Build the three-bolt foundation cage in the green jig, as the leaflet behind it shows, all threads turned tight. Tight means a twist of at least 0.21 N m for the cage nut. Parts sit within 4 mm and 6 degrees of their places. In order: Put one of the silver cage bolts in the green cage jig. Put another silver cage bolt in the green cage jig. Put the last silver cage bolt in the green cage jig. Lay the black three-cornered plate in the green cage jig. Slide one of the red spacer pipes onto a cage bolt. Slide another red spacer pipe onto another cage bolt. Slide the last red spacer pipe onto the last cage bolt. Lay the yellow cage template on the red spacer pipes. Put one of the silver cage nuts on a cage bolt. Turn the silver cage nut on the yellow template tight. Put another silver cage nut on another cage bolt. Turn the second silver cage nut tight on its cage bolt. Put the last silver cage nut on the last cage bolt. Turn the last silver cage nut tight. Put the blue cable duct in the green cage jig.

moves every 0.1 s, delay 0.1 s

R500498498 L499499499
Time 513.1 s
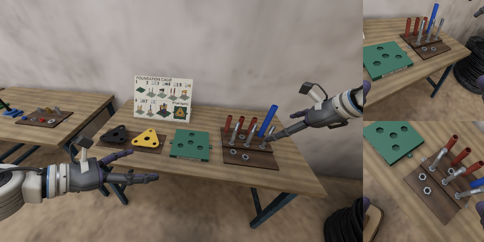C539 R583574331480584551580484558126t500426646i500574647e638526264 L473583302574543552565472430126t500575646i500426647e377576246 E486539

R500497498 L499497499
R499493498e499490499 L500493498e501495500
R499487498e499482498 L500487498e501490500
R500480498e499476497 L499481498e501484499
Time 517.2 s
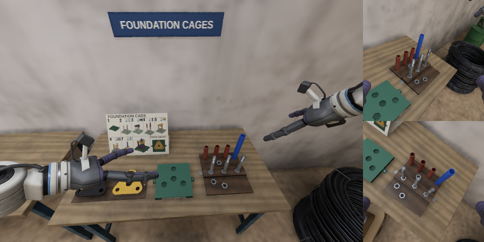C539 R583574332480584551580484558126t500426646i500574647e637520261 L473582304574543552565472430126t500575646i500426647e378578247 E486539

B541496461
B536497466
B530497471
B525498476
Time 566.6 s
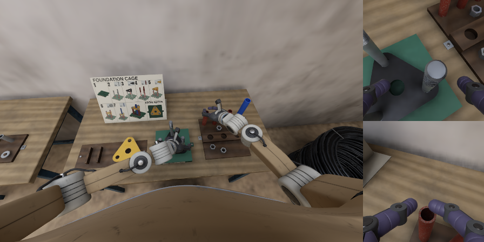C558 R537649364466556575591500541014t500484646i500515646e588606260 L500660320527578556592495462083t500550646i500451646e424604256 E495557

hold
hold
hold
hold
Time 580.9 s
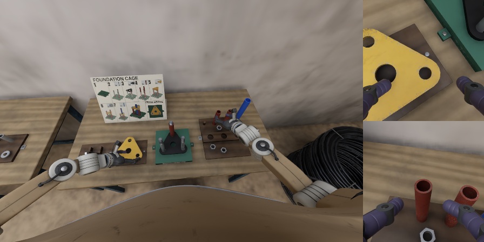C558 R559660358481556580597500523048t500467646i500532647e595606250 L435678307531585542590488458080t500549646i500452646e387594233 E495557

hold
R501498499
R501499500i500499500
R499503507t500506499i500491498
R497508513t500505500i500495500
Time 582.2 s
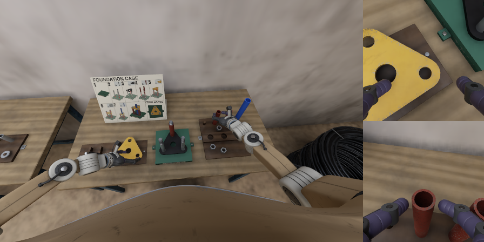C558 R557666367481556581597500523036t500474646i500526647e588606260 L435678306531585542590488458080t500549646i500452646e387594232 E495557

hold
Rt500505500i500494500
Rt500502500i500495499
Rt500512497i500482494
Rt500504500i500495500
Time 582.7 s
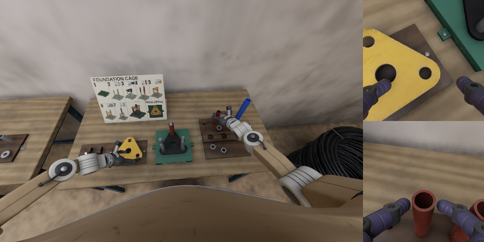C558 R557666367481556581597500523030t500477646i500523647e588606260 L435678307531585542590488458080t500549646i500452646e387594232 E495557

Rt500499501i500501501
Rt500510497i500485495
Rt500521490i500468484
Rt500528486i500461477
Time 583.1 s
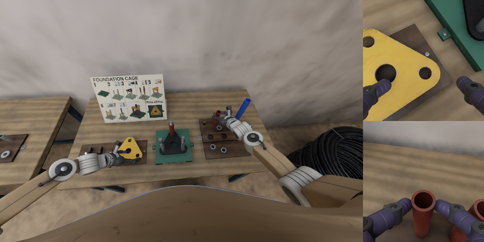C558 R557666367481556581597500523022t500480646i500518646e588606260 L435678307531585542590488458080t500549646i500452646e387594232 E495557

hold
Rt500527487i500461477
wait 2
R500486499e508498499
R500473498
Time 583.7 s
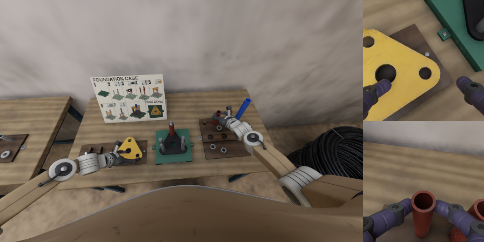C558 R557666367481556581597500523020t500481645i500518645e589606260 L435678306531585542590488458080t500549646i500452646e387594232 E495557

R496462496500498500500
R491459493500496500500
R481459487500493500500
R472460483501491501500
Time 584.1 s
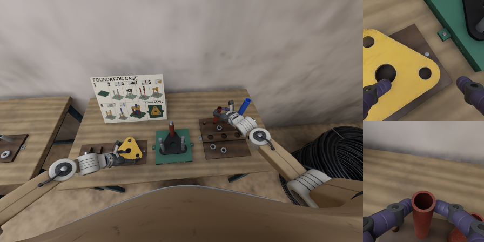C558 R555653366479556580597500525020t500481645i500518645e593605257 L435678306531585542590488458080t500549646i500452646e387594232 E495557

R466461479501489501500
R465462478500489500500e506498500
R465464477500488500500e505497504
R464464478500488500500e501498507
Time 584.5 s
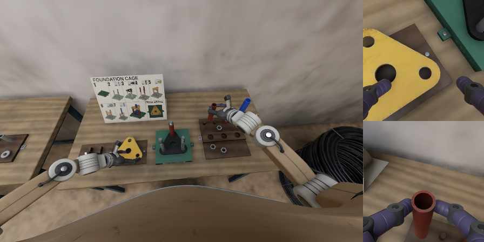C558 R541636357467556576592500539020t500481645i500518645e597605255 L435678307531585542590488458080t500549646i500452646e387594232 E495557

R462465477500487501500e497499509
R461468477500487501500e494499512
R459472475500486500500e491499513
R458479474500486500500e488500514
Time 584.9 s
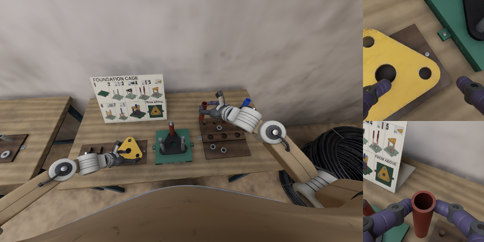C558 R525623347455556569584500555020t500481645i500518645e595604259 L435678307531585542590488458080t500549646i500452646e387594232 E495557

R456486472500485501500e485501512
R454493472500485501500e483502510
R454496472500485500500
R454498471500485500500
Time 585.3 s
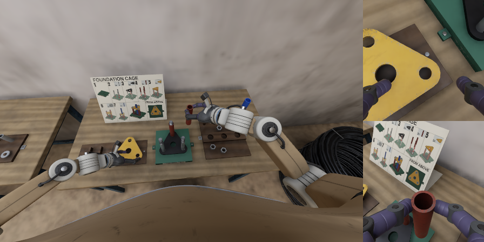C558 R506619336442556559571500570020t500481645i500518645e588605262 L435678307531585542590488458080t500549646i500452646e387594232 E495557

R454499471500485501500
R455499471500485501500
R460500475500486500500
R466502479500488500500
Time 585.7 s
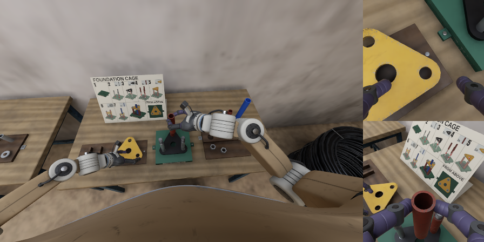C558 R487619325431556546555500584020t500481645i500518645e579606264 L435678307531585542590488458080t500549646i500452646e387594232 E495557

R475505484500491500500
R484506488500494501500
R493504493
hold
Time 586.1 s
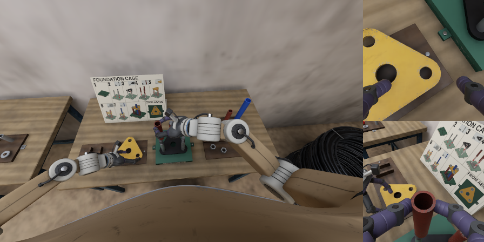C558 R478621319426556538546500589020t500481645i500518645e575606265 L435678307531585542590488458080t500549646i500452646e387594232 E495557

hold
hold
hold
hold
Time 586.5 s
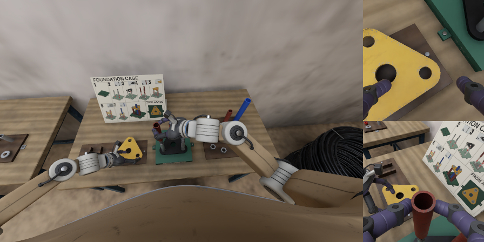C558 R477622318426555537545500589020t500481645i500518645e575606264 L435678307531585542590488458080t500549646i500452646e387594232 E495557

R502498499
hold
hold
hold
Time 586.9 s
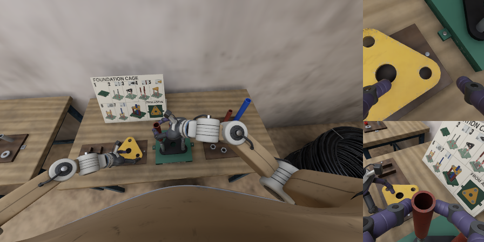C558 R477622318426555537545500589020t500481645i500518645e575606264 L435678307531585542590488458080t500549646i500452646e387594232 E495557

R501500499500500499500
R500501500
R500502500
R501503499
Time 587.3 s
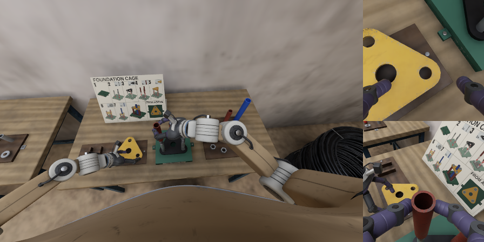C558 R477622319426556537545500589020t500481645i500518645e574606264 L435678307531585542590488458080t500549646i500452646e387594232 E495557

R501504498
R501505499
R501515499e504500499
R502527499
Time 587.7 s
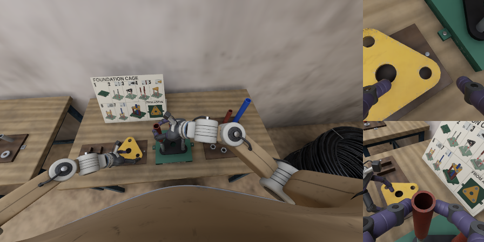C558 R477625319426556537545500589020t500481645i500518645e575607263 L435678307531585542590488458080t500549646i500452646e387594232 E495557

R502538498
R502545498
R502548498500500500500
R502546498
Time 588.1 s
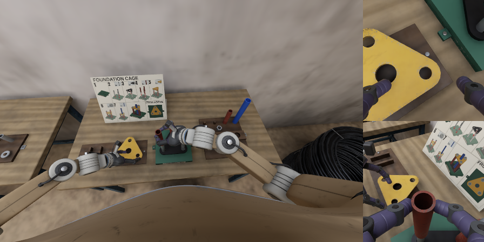C558 R477642319426556537545500589020t500481645i500518645e576608259 L435678307531585542590488458080t500549646i500452646e387594232 E495557

R502539499
R502530499
R501520498
R501513498
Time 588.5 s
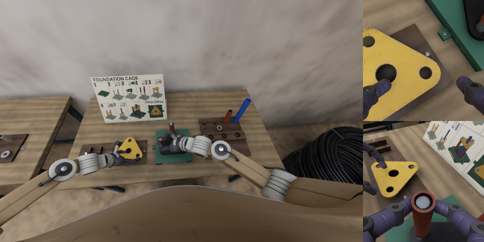C558 R477658319426556537545500589020t500481645i500518645e573608258 L435678307531585542590488458080t500549646i500452646e387594232 E495557

R502506499
R502502499
hold
hold
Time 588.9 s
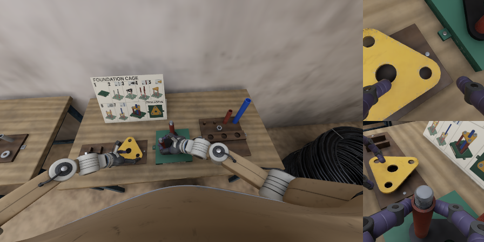C558 R477661319426556537545500589020t500481645i500518645e573608258 L435678307531585542590488458080t500549646i500452646e387594232 E495557

Rt500521491i500469484
Rt500507497i500489496
Rt500499500i500501500
Rt500497500i500503500
Rt500496500i500504500
R501499499t500493500i500507500
Rt500495501i500507501
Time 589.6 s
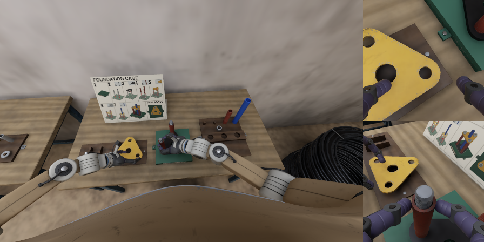C558 R477661319426557537545500589031t500475645i500523646e573608258 L435678307531585542590488458080t500549646i500452646e387594233 E495557

Ri500505501
hold
hold
R506486497
R511472494e518500498
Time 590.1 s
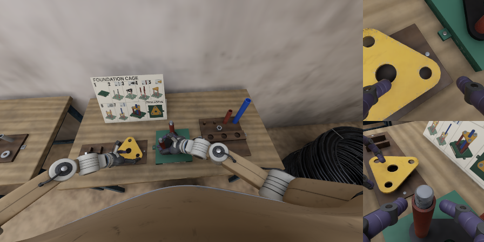C558 R477660319426557537545500589038t500472646i500527647e574608258 L435678307531585542590488458080t500549646i500452646e387594233 E495557

R516463492
R520461494500502500500t500495500i500505500
R530471503500508501500
R539484512500513501500i500504500
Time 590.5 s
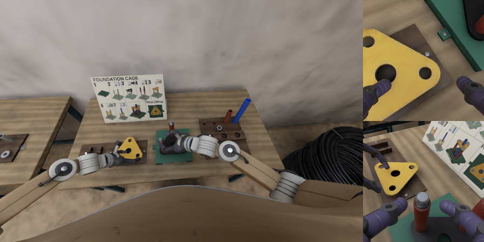C558 R484646317427557539547500588043t500470646i500529647e583608255 L435678307531585542590488458080t500549646i500452646e387594233 E495557

R547494519500518501500
R551498522501521500500
R554499524501522500500e516498482
R552500524501522500500e513498486
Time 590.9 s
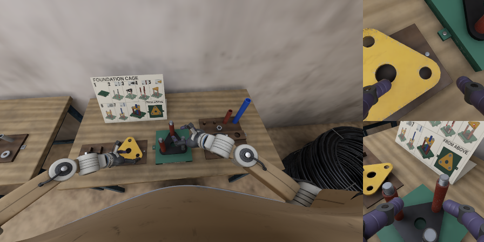C558 R504644325439556556568500573048t500468646i500532647e591608247 L435678307531585542590488458080t500549646i500452646e387594233 E495557

R553503525501523500500
R553506524501523500500 L501499500
R552509524501522500500
R552512524500522500500
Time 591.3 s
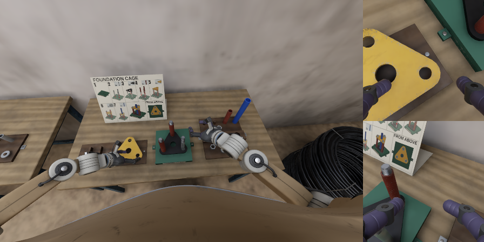C557 R525645336459556572587500550048t500468646i500532647e594607242 L435678307531585542590488458080t500549646i500452646e387594233 E495557

R552514524500523500500
R550515523501522500500e491502502
R549516523501522500500e490502507
R551516524501522500500
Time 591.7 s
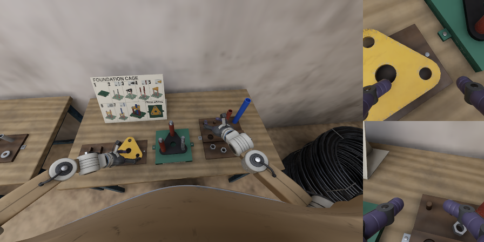C557 R544651345479555581597501525048t500467646i500532647e592608241 L435678307531585542590488458080t500549646i500452646e387594233 E495557

R550516524500522499500
R548515523500521499500
R538512519500517500500
R528508513501513500500
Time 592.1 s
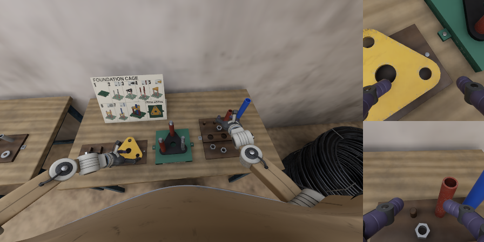C558 R567658357507555583600500492048t500467646i500532647e586609248 L435678307531585542590488458080t500549646i500452646e387594233 E495557

R515504506
R505500501500503499500
R501499499
R500499499
